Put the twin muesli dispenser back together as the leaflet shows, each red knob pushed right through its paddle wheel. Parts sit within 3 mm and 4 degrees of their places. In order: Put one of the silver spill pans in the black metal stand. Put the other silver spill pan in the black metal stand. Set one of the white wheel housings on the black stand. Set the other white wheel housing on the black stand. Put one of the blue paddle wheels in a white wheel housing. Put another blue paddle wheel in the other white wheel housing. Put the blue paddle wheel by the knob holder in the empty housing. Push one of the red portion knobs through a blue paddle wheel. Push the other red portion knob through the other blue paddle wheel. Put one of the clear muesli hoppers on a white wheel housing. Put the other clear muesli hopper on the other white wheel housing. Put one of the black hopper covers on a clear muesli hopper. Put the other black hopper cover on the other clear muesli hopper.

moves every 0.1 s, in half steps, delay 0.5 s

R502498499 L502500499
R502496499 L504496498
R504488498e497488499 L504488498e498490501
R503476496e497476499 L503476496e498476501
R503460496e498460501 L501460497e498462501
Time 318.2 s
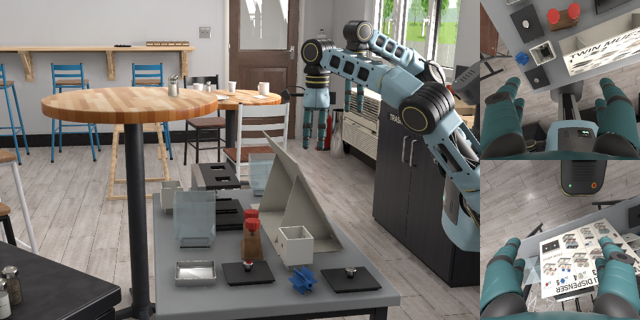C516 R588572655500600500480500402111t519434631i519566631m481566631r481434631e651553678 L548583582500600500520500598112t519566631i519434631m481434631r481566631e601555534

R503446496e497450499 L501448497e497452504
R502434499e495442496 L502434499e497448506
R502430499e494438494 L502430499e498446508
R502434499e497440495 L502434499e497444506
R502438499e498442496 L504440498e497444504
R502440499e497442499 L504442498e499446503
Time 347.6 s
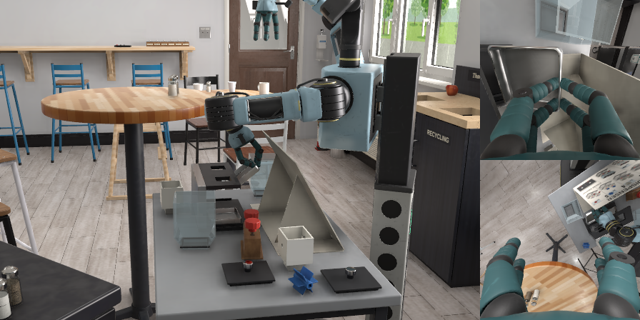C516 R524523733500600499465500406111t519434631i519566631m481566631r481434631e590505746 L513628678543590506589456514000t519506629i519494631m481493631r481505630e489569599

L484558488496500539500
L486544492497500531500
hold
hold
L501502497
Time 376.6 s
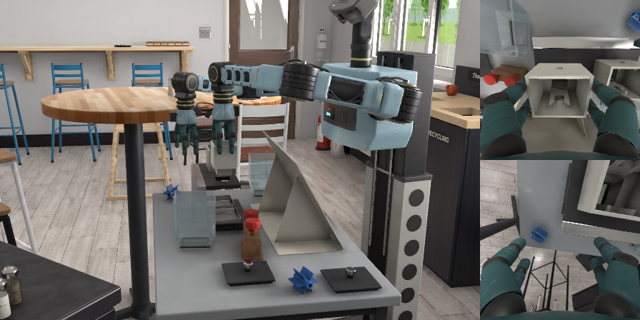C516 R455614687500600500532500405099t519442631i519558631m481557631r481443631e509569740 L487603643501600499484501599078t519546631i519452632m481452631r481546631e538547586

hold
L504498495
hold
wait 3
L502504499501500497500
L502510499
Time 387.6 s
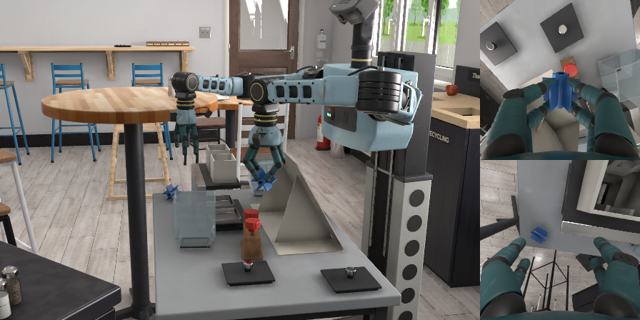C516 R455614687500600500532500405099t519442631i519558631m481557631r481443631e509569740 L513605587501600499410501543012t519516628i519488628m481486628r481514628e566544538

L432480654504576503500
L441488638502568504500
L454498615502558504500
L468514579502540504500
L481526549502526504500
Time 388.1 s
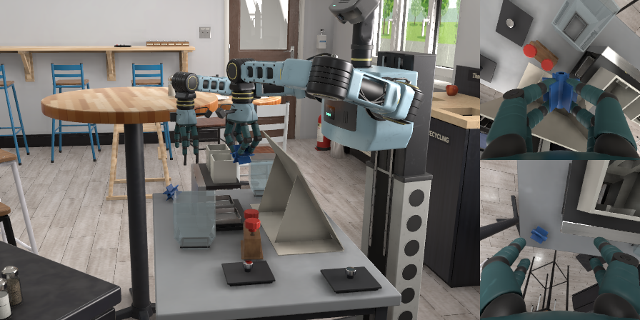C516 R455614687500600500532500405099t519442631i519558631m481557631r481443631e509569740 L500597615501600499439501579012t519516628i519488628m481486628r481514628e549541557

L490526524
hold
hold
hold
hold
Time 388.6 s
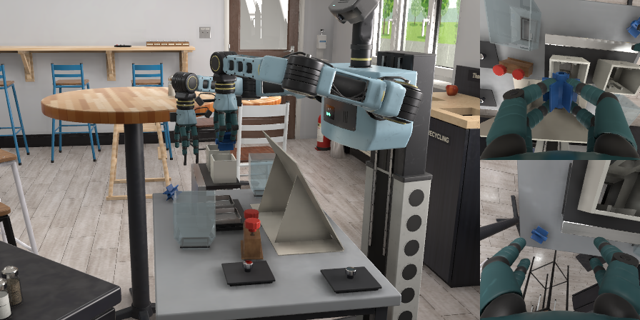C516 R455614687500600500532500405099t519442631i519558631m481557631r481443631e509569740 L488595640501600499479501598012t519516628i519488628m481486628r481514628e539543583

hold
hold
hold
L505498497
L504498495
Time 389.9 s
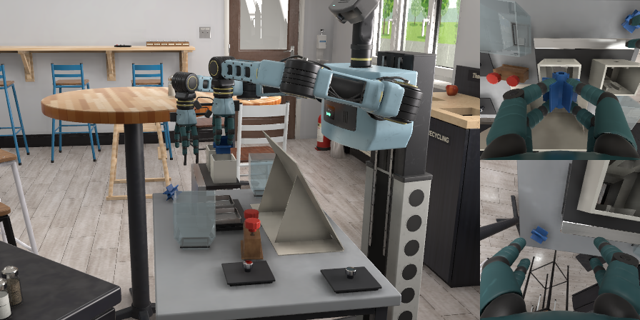C516 R455614687500600500532500405099t519442631i519558631m481557631r481443631e509569740 L487598643500600500484500599012t519516628i519488628m481486628r481514628e538545586

L508518498497496520500
L508522498497498520500
L506522499i500519491
L506522499
L506516499502500499500
L507512501501500493500
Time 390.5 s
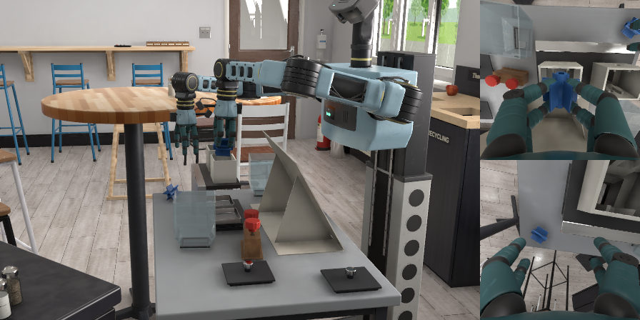C516 R455614687500600500532500405099t519442631i519558631m481557631r481443631e509569740 L487600643492600499482500598012t519516628i519488628m481486628r481514628e539544583

L506506499502500487500
L504504500503500485500
L504504498503500485500
L502506499504500486500
L501508497502500487500
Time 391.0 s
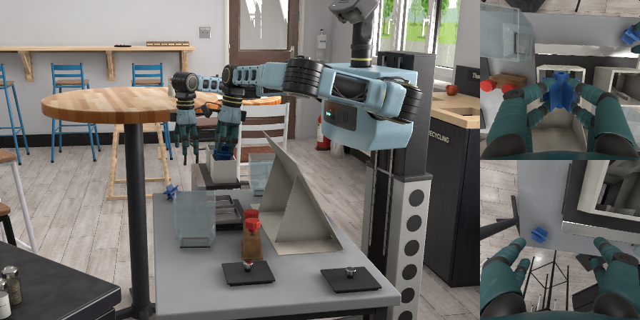C516 R455614687500600500532500405099t519442631i519558631m481557631r481443631e509569740 L488605643485599498481499598012t519516628i519488628m481486628r481514628e539544581

L499512498501500490500
L499516498501500493500
L499520498501500493500
L499522498
L499522498
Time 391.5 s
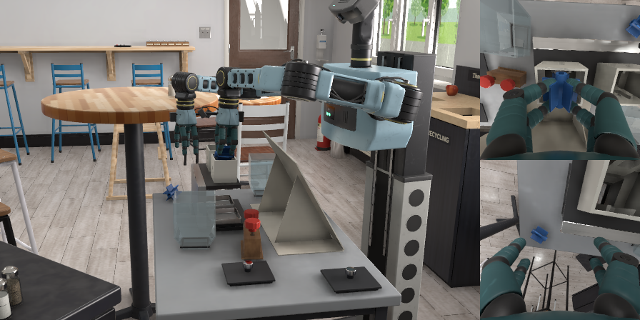C516 R455614687500600500532500405099t519442631i519558631m481557631r481443631e509569740 L488606643494600499481500598012t519516628i519488628m481486628r481514628e538547583

L501516497
hold
hold
hold
hold
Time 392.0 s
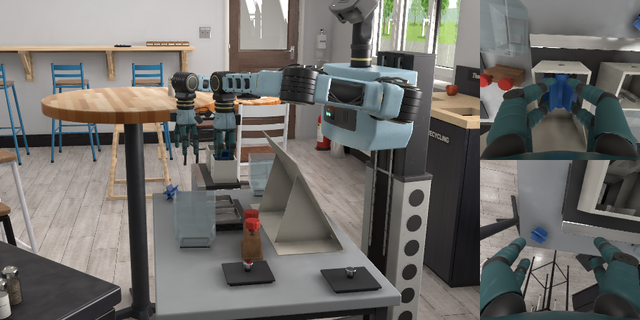C516 R455614687500600500532500405099t519442631i519558631m481557631r481443631e509569740 L488609643500600500481500598012t519516628i519488628m481486628r481514628e538549584

R497504504500518500500t500512500i500489500m500489500r500511500 Lt500494498i500510496m500511495r500489495
R494512510500540500500 Lt500499500i500499500m500499500r500499500
R486520517500570500500t500512500i500489500m500489500r500511500 Lt500502500i500498500m500498500r500502500
R481528524500592500500t500512500i500489500m500490500r500510500 L502496499t500504500i500496500m500496500r500504500
R477534529500608500500t500512500i500489500m500489500r500511500 Lt500504500i500497500m500497500r500504500
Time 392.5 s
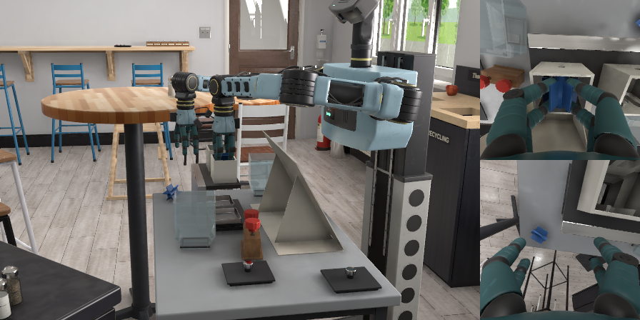C516 R455614687500600500532500405099t519442631i519558631m481557631r481443631e509569740 L487612643500600500481500598012t519516628i519488628m481486628r481514628e537551585

R474536531500618500500t500512500i500489500m500489500r500511500 L503492501t500503500
R472536532501622502500t500505500i500489500m500489500r500511500e501508497 L504476500r500502500
R474538532501624502500t500504500i500495500m500496500r500504500 L504460495502500499500
R473538533501624502500i500495500m500495500r500505500 L505452477
R474538532501626502500t500507499i500492498m500491498r500509498 L505454451502498499500
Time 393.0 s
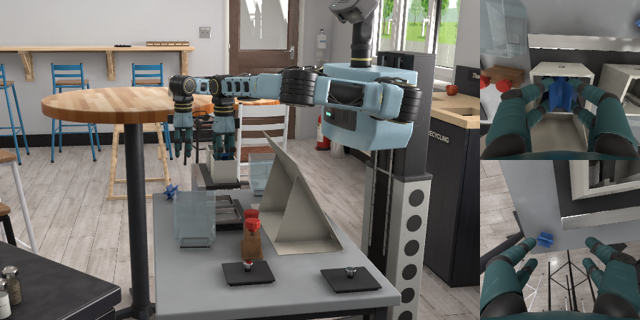C516 R452618690501600500494500400067t519460631i519543631m481543632r481457632e510570740 L487612643500600500481500598019t519519628i519484628m481483629r481517629e537551585

R474540531499626503500t500501500i500497500m500497500r500503500 L506464412500496500500
R474542528499624503500 L507474380500494500500
R475544525501618502500m500502500r500498500 L508492354500494500500
R480546522501606502500i500501500 L511508338500494500500r500499500
R486552517501580502500 L512526331500494500500t500499500i500498500m500499500r500501500
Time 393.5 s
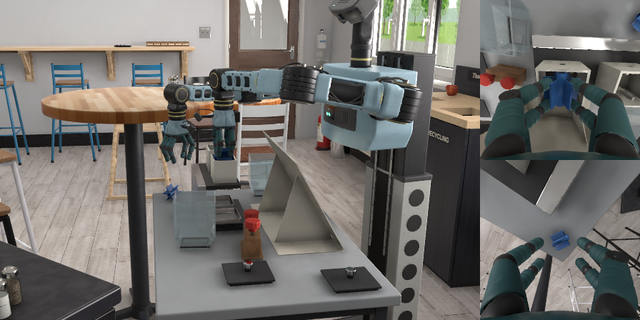C516 R446626697501600500417501444044t519470631i519531631m481530631r481470631e510573739 L488605640500600500481500598023t519521628i519482629m481481629r481520629e538548582

R492556511501554502500 L512538331499494498500t500502501i500495501m500496501r500504501
R498542505 L510548332499494498500t500504502i500494502m500495502r500505502
R501524502 L511554334497492499500t500504502i500494502m500495502r500505502e556524419
L510560337e554522432
Re496496497 L511564338497492499500t500502501i500497501m500497501e553526439
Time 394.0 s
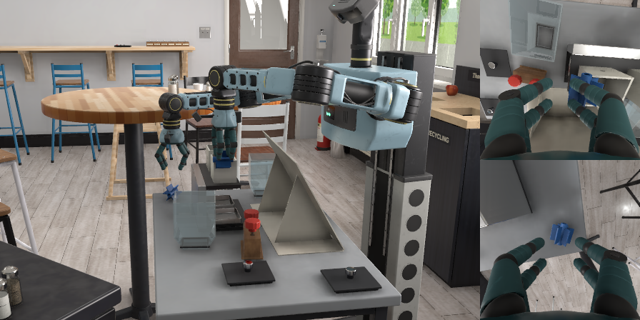C516 R441635702501600500401501513043t519470631i519530631m481530631r481470631e509576737 L488603616500600501478499597024t519521628i519482629m481480629r481520629e543546565

L510568341
L510572344499494498500r500501500
L511576350497494499500
L509576360498494501500
L509566381
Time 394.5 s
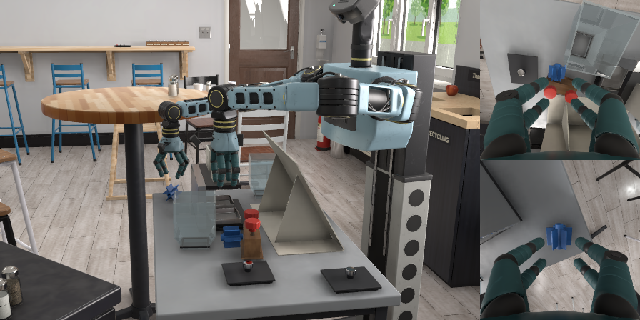C516 R440642703500600500405500530044t519470631i519530631m481530631r481470631e509579735 L489615581500600501473499596035t518526631i519475631m481475631r481526631e557552544

L508552407498496501500
L507534442
L504516470
hold
hold
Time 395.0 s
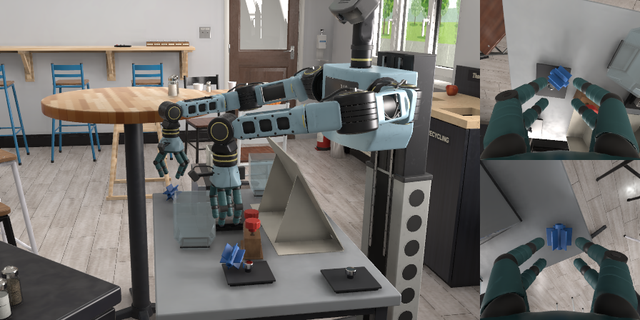C516 R440641703500600500405500530044t519470631i519530631m481530631r481470631e509579736 L491629552501600501469500595037t518526631i519474631m481474631r481526631e564559536

hold
hold
hold
hold
L501498502
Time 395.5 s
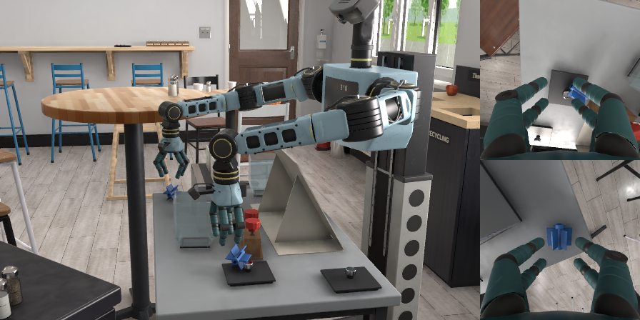C516 R440641703500600500405500530044t519470631i519530631m481530631r481470631e509579736 L491633544501600500468500595037t518526631i519474631m481474631r481526631e565561535

L502498504
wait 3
R504512500498502501500
R505528502
R505546502
R504554500
R504552500
R504542498
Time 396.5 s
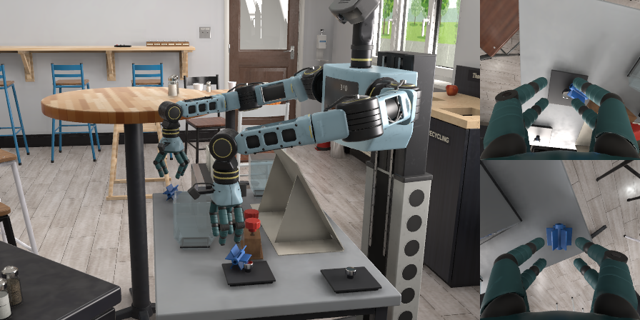C516 R440641703500600500405500530044t519470631i519530631m481530631r481470631e509579736 L491633545501600500468500595037t518526631i519474631m481474631r481526631e565561535

R503526501
R503514501
hold
hold
hold
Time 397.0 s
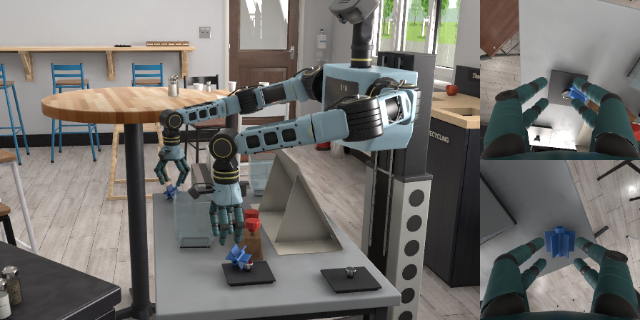C516 R441651703500600500405500531044t519470631i519530631m481530631r481470631e510582734 L491633545501600500468500595037t518526631i519474631m481474631r481526631e565561535

hold
Rt500512500i500488500m500488500r500512500
hold
Rt500504499i500494499m500495499r500505499
Rt500513495i500478492m500479492r500521492
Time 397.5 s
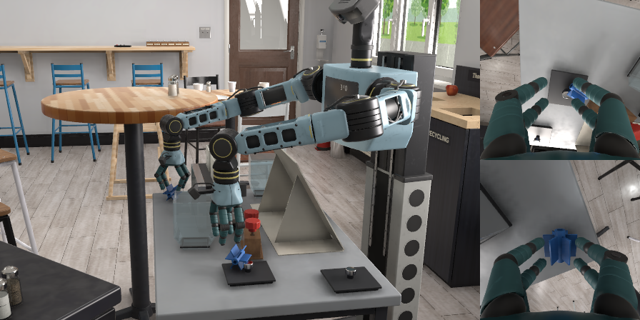C516 R441653703500600500405500531044t519470631i519530631m481530631r481470631e510583734 L491633545501600500468500595037t518526631i519474631m481474631r481526631e565561535

Rt500522490i500467483m500468484r500532484
Rt500527487i500462478m500463478r500538478
R502486499t500519491i500472484m500471484r500529484
R502462499t500515493i500476487m500475487r500525487
R508428498500506500500t500513495i500480490m500479490r500521490
R516394496500512500500t500511496i500482492m500481492r500519492
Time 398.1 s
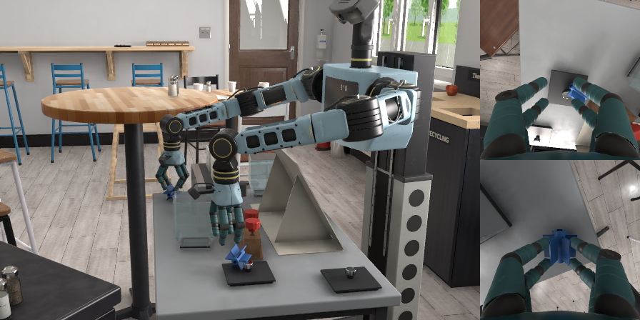C516 R441653703500600500405500531014t519484629i519515629m481515629r481485629e510583734 L491633545501600500468500595037t518526631i519474631m481474631r481526631e565561535

R529370491500524500500t500510497i500484493m500483493r500517493
R541354484499534498500t500509497i500485494m500484493r500516493e507452533
R555348479501546497500t500508497i500487494m500486494r500514494e508452530
R563350474501554497500t500507498i500489496m500488495r500513495e507454526
R574356468501560497500t500506498i500490496m500489496r500511496
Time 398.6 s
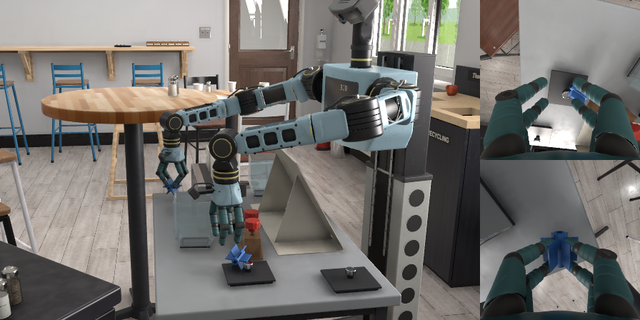C516 R441647702500600500405500532011t519485628i519513628m481514629r481486629e510580736 L491633545501600500468500595037t518526631i519474631m481474631r481526631e565561535

R582362462501564497500t500505498i500491496m500490496r500510496
R588374453501568497500i500492497m500491497
R595390445501572497500t500504499m500492497r500509497e496468500
R603414434501574497500i500493498r500508497e495466498
R609440424499574498500e494462497
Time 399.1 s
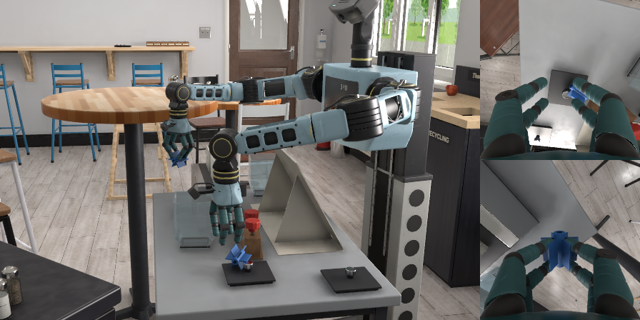C516 R449619699499600499417500556012t519485629i519514629m481514629r481486629e513571744 L491633545501600500468500595037t518526631i519474631m481474631r481526631e565561535

R603468422499568498500e490470490
R593488428498558496500e489484488
R571508442498544496500t500503499i500495498m500494498r500506498e490500485 Le497498504
R548526462498528496500t500502499
R528530480499516498500i500496498m500495498r500505498
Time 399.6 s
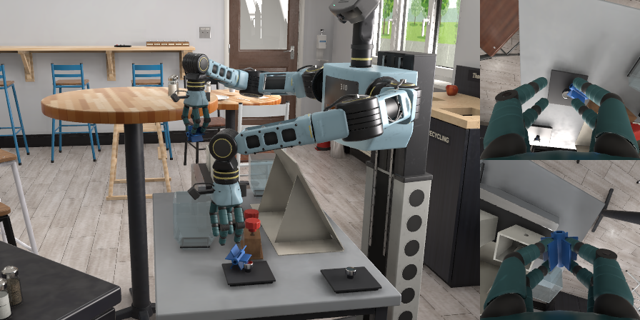C516 R465598690499600500447499585013t519484629i519514629m481515629r481485629e513566745 L491633545501600500468500595037t518526631i519474631m481474631r481526631e565561536

R514522492
Rt500504499i500495498m500494498r500506498
Rt500505499i500493498m500491497r500509497
Rt500506498i500491497m500490496r500510496
hold
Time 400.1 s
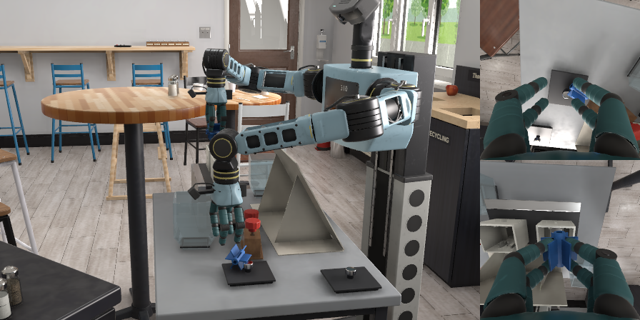C516 R481596676499600500483500598014t519484629i519514629m481515629r481485629e511564743 L491633544501600500468500595037t518526631i519474631m481474631r481526631e565561536

Rt500504498i500492497m500491497r500508497
R503502501497500504500t500503499i500494498m500493498r500507498
R504506500497500511500
R504510500497502515500t500504499m500492497r500508497
R506512499497502520500
R506514499496500523500
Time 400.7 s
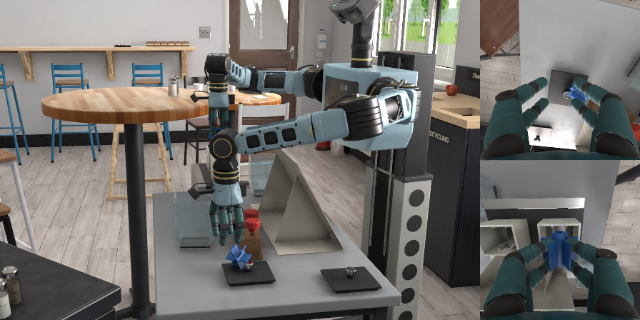C516 R482598676500600500485500599013t519485629i519514629m481515629r481485629e511564744 L491633545501600500468500595037t518526631i519474631m481474631r481526631e565560536

R507518501496500523500t500503499i500495498m500493497r500507497
R507522501496500518500
R505524502m500494498r500506498
R504520500499500503500
R505514502501500497500
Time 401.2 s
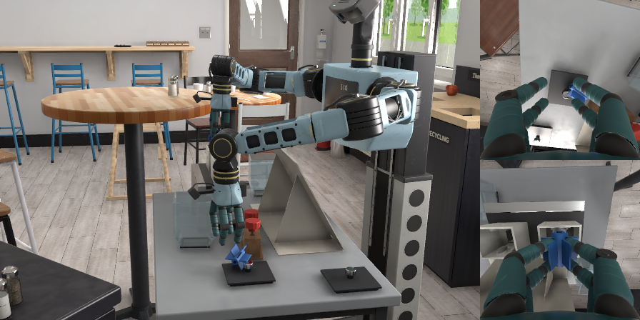C516 R483600675490599498485500599014t519484629i519514629m481515629r481485629e514565746 L491633545501600500468500595037t518526631i519474631m481474631r481526631e565560536

R504508500502500492500m500493497r500507497
R504504500502500487500
R503504501503500485500
R503504501503500485500
R500506500501500486500t500504498i500493497m500492497r500508497
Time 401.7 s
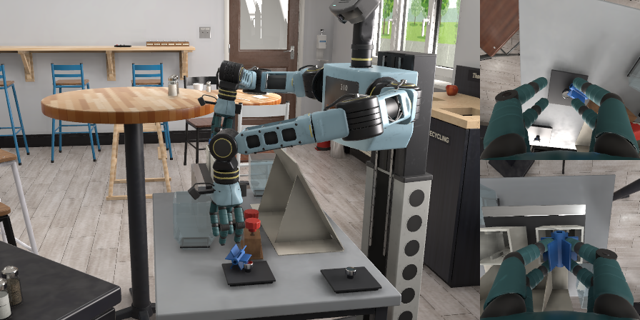C516 R483604675483598497485501599014t519484629i519514629m481515629r481485629e516566749 L491633545501600500468500595037t518526631i519474631m481474631r481526631e565560536

R500510500500500488500
R497514499501500490500m500491497r500509497
R497518499502500492500t500506498i500491497m500489496r500510496
R497522499t500507498i500489496m500488495r500512495
R498524501500500496500
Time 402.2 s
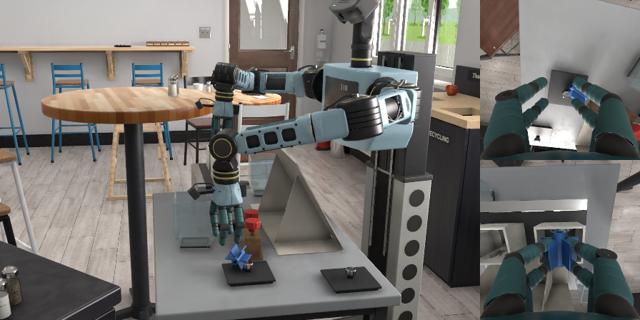C516 R484606675492600498485500599014t519484629i519514629m481515629r481485629e514566747 L491633545501600500468500595037t518526631i519474631m481474631r481526631e565560536

R500520500
Rt500506498i500490496
R500504500500500500500i500491497m500489496r500511496
hold
R503500501
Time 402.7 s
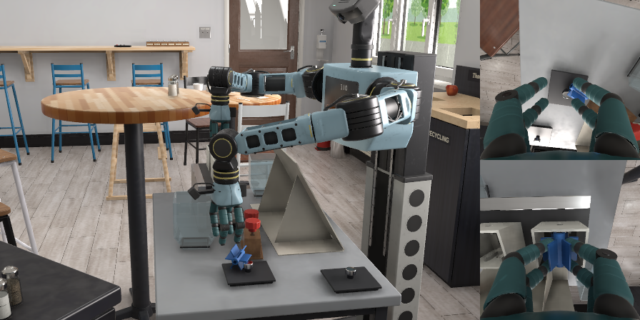C516 R483609675498600499485500599013t519485629i519514629m481515629r481485629e513567745 L491633545501600500468500595037t518526631i519474631m481474631r481526631e565560536

Rt500505498i500492497m500490496r500510496
Rr500509496
Rt500502499i500496498m500495498r500505498 L504500507500492500500t500504500i500496500m500496500r500504500
Rt500500501i500500501m500499500r500500501 L509500516500476500500
Rt500498500i500502500m500502500r500498500 L515500531500452500500t500503500m500497500
Rt500496500i500504500m500504500r500496500 L522500545500428500500
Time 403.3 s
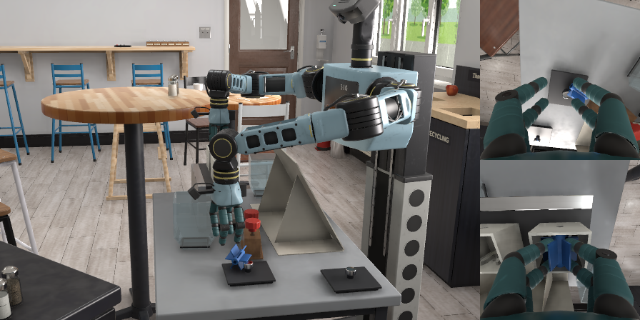C516 R483611675499600499485501599013t519485629i519514629m481515629r481485629e513568745 L491633545501600500468500595037t518526631i519474631m481474631r481526631e565560536

Rt500491500i500511500m500510500r500491500 L526502556500408500500
Rt500490501i500513501m500512501r500488501 L530502563500398500500
Ri500509501m500508501r500491501 L530502563500400500500
Rt500497501m500504501r500496501 L527502558500410500500
Rr500498501 L521510543500430500500
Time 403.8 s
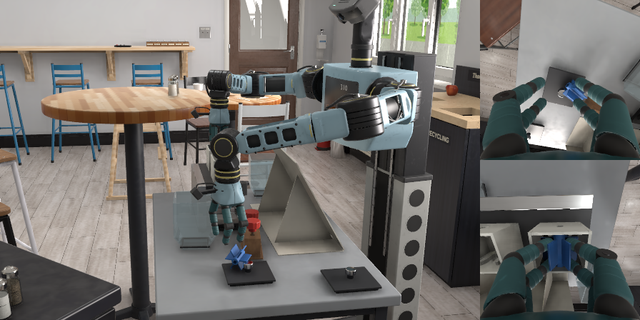C516 R483611675499600499485501599018t519482629i519516630m481517629r481483629e513568745 L493634548500600500449500586044t518530631i519470631m481470631r481530631e566560535

Rt500499501i500502501m500502501r500498501 L514522529500452500500
L509526516500472500500
Rr500497501 L505520509
Rt500498501i500502501m500502501
Rt500498500i500503501
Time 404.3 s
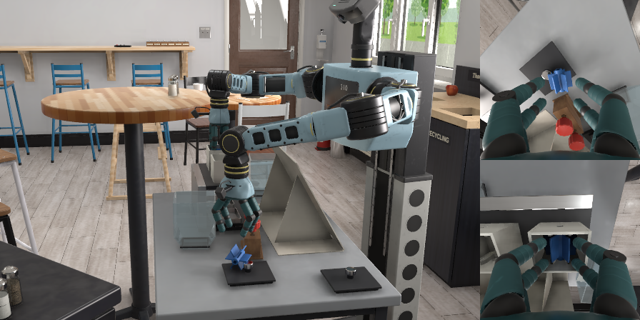C516 R483611675499600499485501599037t519473631i519527630m481527630r481474630e513568745 L497634559500600500410500543044t518530631i519470631m481470631r481530631e567560534

Rm500503501r500496501 L503500501
Rm500503500
Rt500498500
Ri500504500m500504500r500495500 L502506499500502500500
Rt500497500 L502518499502504499500
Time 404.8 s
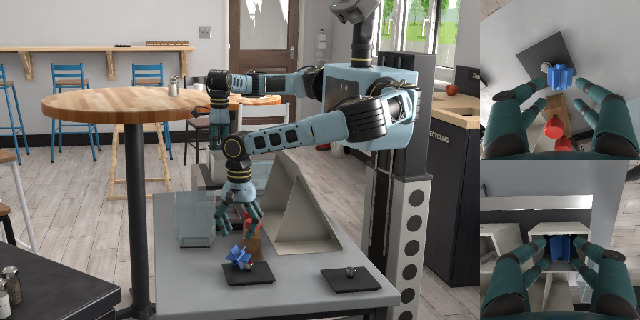C516 R483611675499600499485501599038t519473631i519527631m481527631r481473631e513568745 L499638562500600499404500528044t518530631i519470631m481470631r481530631e567561534

L499534498502506499500
Rr500494500 L500546500500506500500e487512509
Ri500505500 L500550500500504500500e483518511
L502544499e485516510
Rm500505501r500494501 L502532499
Rt500497501 L502518499
Ri500506501r500493501
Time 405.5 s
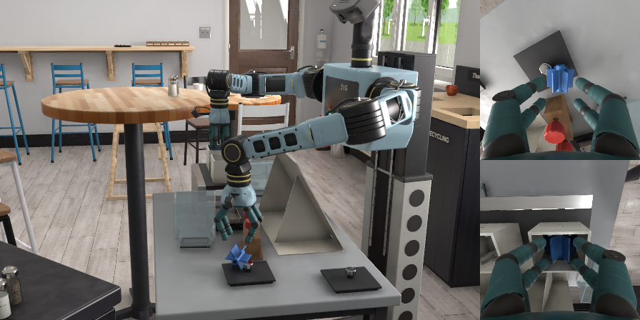C516 R483611675499600499485500599038t519473631i519527631m481527631r481473631e513568745 L498642562501600500405501530044t518530631i519470631m481470631r481530631e566563535

Rm500506500
L503500501
hold
Ri500506501
R502490499t500496500r500492501 Lt500488500i500512500m500512500r500488500
